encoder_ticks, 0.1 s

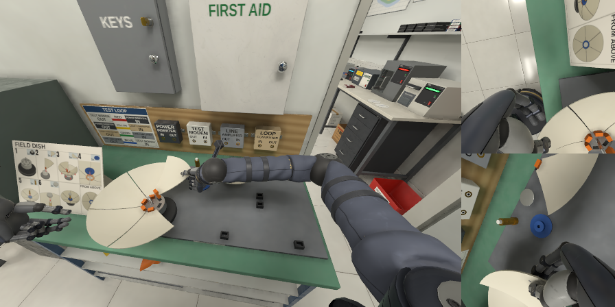R joints 75 30 -86 107 -139 63 19, 597 17 1034, 61 75 -24, 19 -44 -88, 0, tips 15 39 124, 24 52 125, 7 52 124, -10 43 56, -22 42 50. L joints 62 70 -53 87 -77 95 -69, 507 365 1050, 4 -86 -50, 9 -50 86, 26, tips 15 -26 125, 23 -68 126, 7 -67 125, -10 -40 66, -21 -39 60. Torso joints 743. Base. Camera 133 -26 1468, 76 -24 -61, -30 -95 0
2901,2390,1072,3269,470,2763,2269,0,15,39,124,24,52,125,7,52,124,-10,43,56,-22,42,50,2751,2841,1443,3032,1167,3126,1265,26,15,-26,125,23,-68,126,7,-67,125,-10,-40,66,-21,-39,60,743,0,0,2048

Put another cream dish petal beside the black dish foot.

2891,2393,1069,3268,450,2750,2271,0,17,57,117,22,45,121,6,43,121,-10,42,56,-21,41,51,2751,2841,1443,3033,1167,3127,1266,26,15,-26,125,23,-67,126,6,-68,125,-10,-41,66,-21,-39,59,743,0,0,2048
